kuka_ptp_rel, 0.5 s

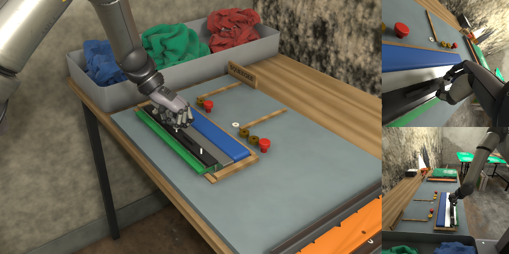R joints 134 -4 24 111 -80 -51 144, 472 -89 52, 0 0 -100, 56 -83 0, 6, tips 14 25 91, 15 50 92, 6 38 53, -9 36 47. Torso joints 747. Base. Camera 85 -756 582, 44 69 -57, 83 -55 -3

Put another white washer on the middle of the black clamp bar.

PTP_REL {A1 -0.94, A2 -0.53, A3 -0.56, A4 -0.37, A5 -0.59, A6 0.59, A7 0.81}
GRIP(3.3)
SET_thumb({thumb_x -0.8, thumb_y -7.4, thumb_z 2.7})
SET_index({index_x -0.7, index_y 5.3, index_z 2.2})
